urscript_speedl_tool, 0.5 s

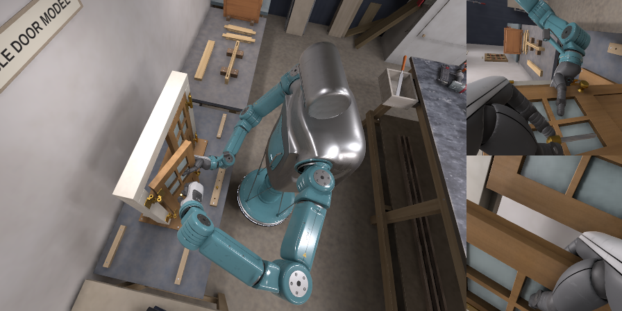R -142 777 304, -45 -39 -81, -86 -5 50, 0, tips 14 40 124, 21 52 125, 2 51 125. L -119 701 194, -59 78 20, -35 -2 -94, 2, tips 15 -33 124, 16 -55 126, 6 -45 64. Base. Camera 1098, 7 89 44, 100 -7 0

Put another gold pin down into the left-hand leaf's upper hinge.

speedl(in_tool([0.000, 0.000, 0.000, 0.00, 0.00, 0.00]), a=5) # right
rq_move(255) # right
set_thumb([0.000, 0.000, 0.000]) # right
set_index([0.000, 0.000, 0.000]) # right
set_middle([0.000, 0.000, 0.000]) # right
speedl(in_tool([-0.186, 0.075, -0.076, 0.00, -0.03, 0.03]), a=5) # left
rq_move(255) # left
set_thumb([0.000, 0.000, 0.000]) # left
set_index([0.000, 0.000, 0.000]) # left
set_middle([0.000, 0.000, 0.000]) # left
set_base([0.000, 0.000, 0.000])
